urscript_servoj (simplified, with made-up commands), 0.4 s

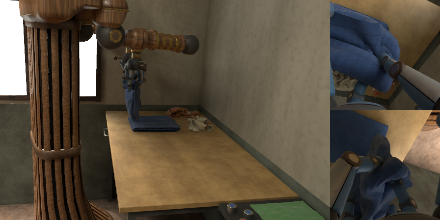R joints -1 86 -93 111 86 -88 -27, 413 212 1102, 0 0 -100, -76 65 0, 7, tips 0 -15 176, 116 0 177, -2 12 175, -115 0 177. L joints 87 95 -98 134 88 -81 6, 458 422 1113, 0 0 -100, -76 65 0, 4, tips 0 -4 177, 116 0 177, 4 -28 177, -116 0 177. Torso joints 452. Base. Camera -386 -1558 1484, 49 83 -26, 87 -49 7
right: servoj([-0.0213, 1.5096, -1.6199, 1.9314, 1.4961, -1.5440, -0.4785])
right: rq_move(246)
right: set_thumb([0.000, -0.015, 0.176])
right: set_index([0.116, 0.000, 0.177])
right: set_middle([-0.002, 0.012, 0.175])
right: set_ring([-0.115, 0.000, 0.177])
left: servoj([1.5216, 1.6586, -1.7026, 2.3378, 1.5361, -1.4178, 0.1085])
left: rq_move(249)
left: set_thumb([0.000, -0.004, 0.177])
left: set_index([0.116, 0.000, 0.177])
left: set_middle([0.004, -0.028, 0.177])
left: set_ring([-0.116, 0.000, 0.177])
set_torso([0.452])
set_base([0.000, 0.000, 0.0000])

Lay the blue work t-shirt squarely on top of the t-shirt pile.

right: servoj([-0.0100, 1.4931, -1.6388, 1.9590, 1.4733, -1.5354, -0.4607])
right: rq_move(255)
right: set_thumb([0.000, -0.007, 0.171])
right: set_index([0.116, 0.000, 0.176])
right: set_middle([0.000, 0.001, 0.168])
left: servoj([1.5198, 1.6489, -1.7331, 2.3626, 1.5036, -1.4039, 0.1378])
left: rq_move(255)
left: set_thumb([0.000, -0.013, 0.172])
left: set_index([0.115, 0.000, 0.177])
left: set_middle([0.000, -0.014, 0.170])
set_torso([0.453])
set_base([0.000, 0.000, 0.0004])
